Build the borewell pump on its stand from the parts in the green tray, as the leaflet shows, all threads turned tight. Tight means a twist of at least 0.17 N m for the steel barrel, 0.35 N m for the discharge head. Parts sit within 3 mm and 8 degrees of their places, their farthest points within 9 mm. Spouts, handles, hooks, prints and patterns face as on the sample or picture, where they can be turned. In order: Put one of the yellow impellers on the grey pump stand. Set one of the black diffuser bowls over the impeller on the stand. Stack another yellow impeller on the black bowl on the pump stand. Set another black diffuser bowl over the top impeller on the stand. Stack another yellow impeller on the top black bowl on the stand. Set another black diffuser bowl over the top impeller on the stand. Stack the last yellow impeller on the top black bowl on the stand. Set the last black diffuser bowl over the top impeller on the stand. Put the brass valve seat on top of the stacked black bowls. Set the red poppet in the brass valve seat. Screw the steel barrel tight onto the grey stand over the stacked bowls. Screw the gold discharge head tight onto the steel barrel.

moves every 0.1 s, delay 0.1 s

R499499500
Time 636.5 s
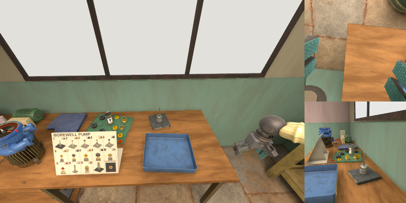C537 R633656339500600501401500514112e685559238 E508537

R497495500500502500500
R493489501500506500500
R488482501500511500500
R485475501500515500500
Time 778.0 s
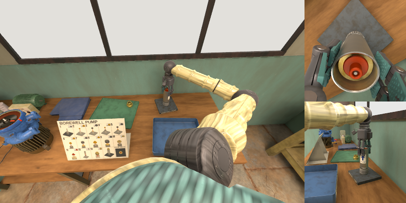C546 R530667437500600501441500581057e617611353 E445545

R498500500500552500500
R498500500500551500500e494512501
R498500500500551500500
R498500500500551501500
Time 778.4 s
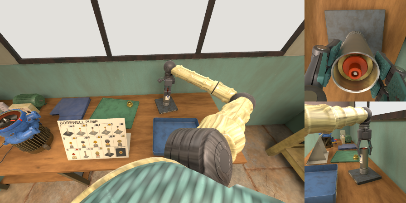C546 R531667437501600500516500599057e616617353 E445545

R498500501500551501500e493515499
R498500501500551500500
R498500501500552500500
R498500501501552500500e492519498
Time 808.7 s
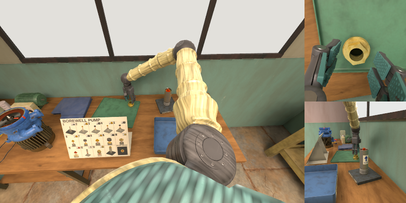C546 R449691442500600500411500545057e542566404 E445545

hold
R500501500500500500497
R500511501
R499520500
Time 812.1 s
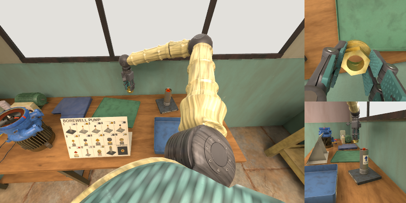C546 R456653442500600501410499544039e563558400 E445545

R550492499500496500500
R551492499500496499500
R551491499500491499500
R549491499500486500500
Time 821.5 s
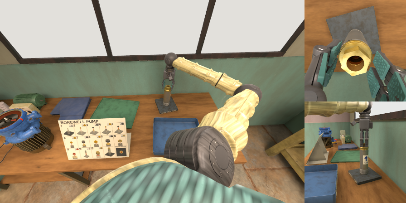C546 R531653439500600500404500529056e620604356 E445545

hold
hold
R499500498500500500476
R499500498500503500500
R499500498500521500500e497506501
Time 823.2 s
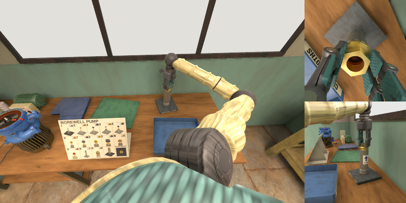C546 R532653438500600500579500562039e618612356 E445545

R499500500500551500500
R499500500500551500500
R499500500500551500500e494511501
R499500500500551500500
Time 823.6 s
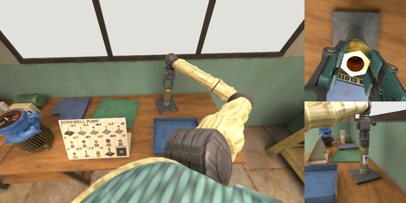C546 R532653439500600500599500489039e617616356 E445545

R499500500500551500500
R499500500500550500500
R499499500500550500500e493514500
R499499500500551500500
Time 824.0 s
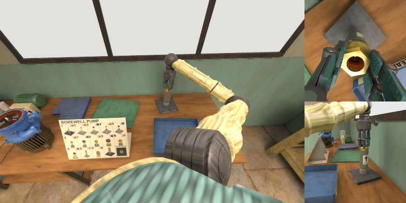C546 R532653439500600500563500422039e615621356 E445545

R499499500500546500517
R500499500500518500500e503491502
R500500499500487500500e511471504
R500500498500473500500e512469503
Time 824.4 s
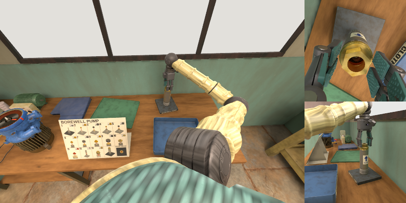C546 R532653440500600500524500403056e614623355 E445545

R499500499500470500500
R499500499500470500500
R499500499500465500500
R500500498500457500500
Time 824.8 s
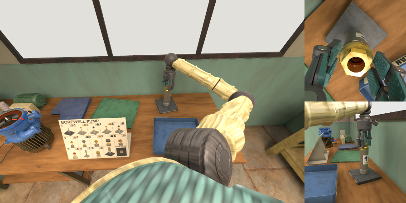C546 R532653439500600500565500424056e618614356 E445545

R500500498500452500500
R499500499500450500500
R499500499500450500500
R499500498500449500500
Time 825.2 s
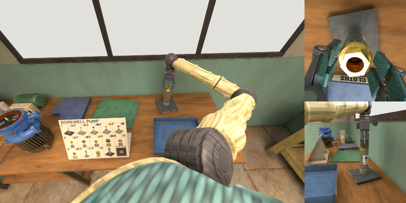C546 R532653439500600500599500488056e619610356 E445545

R499500498500449500500
R499499499500450500500e500498501
R499500499500450500500
R499500499499449500500
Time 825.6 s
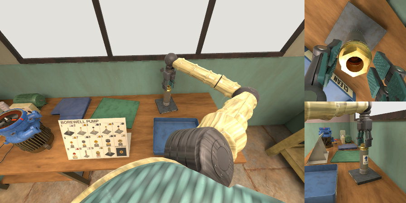C546 R532653439500600500579500561056e619607356 E445545

R499500498499450500500
R499500498500450500500
R499499499500450501500
R499499499500449500500
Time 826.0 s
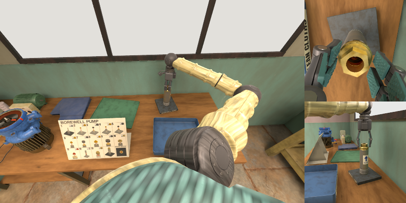C546 R532653439500600500514500599056e619605357 E445545

R499500499500449500500
R499500499500449500500
R500500498500450500500
R499500498500450500500
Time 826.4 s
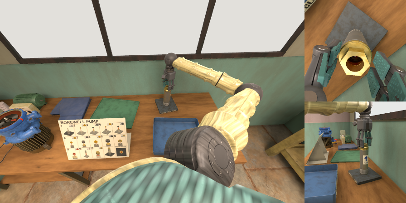C546 R532653439500600500440500580056e620602357 E445545

R499500499500449500500
R499500499500463500500
R499500499500484500500
hold
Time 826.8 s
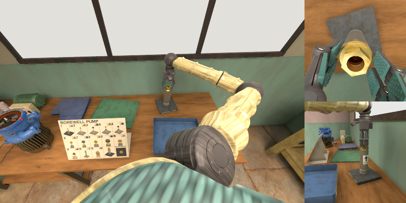C546 R532653438500600500405500530056e620600357 E445545

hold
R499500498500504500476
R499500498500511500500
R499500498500527500500
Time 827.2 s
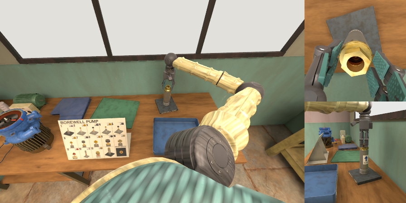C546 R531653438500600500406500534046e620600357 E445545

R499501499500542500500
R499501499500549500500
R499501499500550500492
R499501499500550500500e498508500
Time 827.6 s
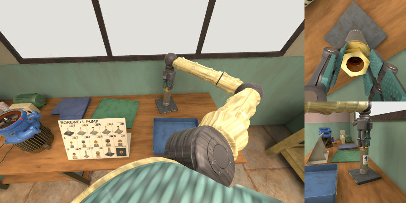C546 R531653438500600500444500583039e620602357 E445545

R499501499500550500500
R499501499500550500500
R499501499500549500500
R499501499500549500500
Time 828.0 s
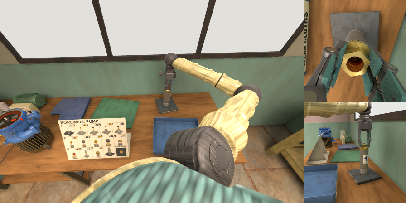C546 R531653439500600500518500598039e620604356 E445545

R499501499500550500500
R499501499500550500500
R499501499500550499500
R499501499500549499500e497509500
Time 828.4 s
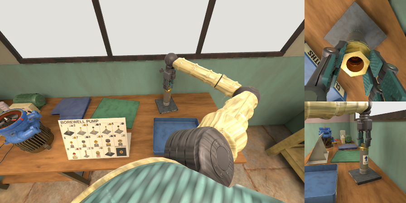C546 R532653439500600500581500559039e619606356 E445545

R499500499500550500500
R499500499500550500500
R499500499500550500500
R499500499500550500500
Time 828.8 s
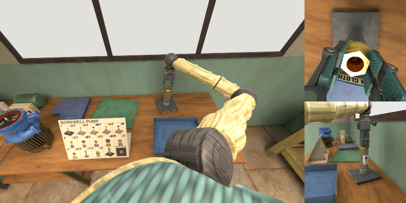C546 R532653439500600500599500486039e618610356 E445545

R499500499500549499500
R499500499500549499500
R499500499500550500500e496509500
R499500499500550500500
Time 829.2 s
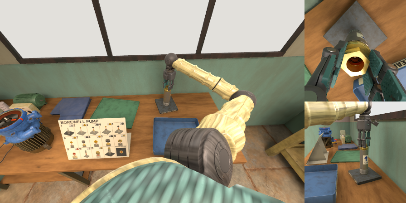C546 R532653439500600500562501421039e618613355 E445545

R499500499500544500517
R499500499500517500500
R499500499500486500500
R499500499500465500500e500495502
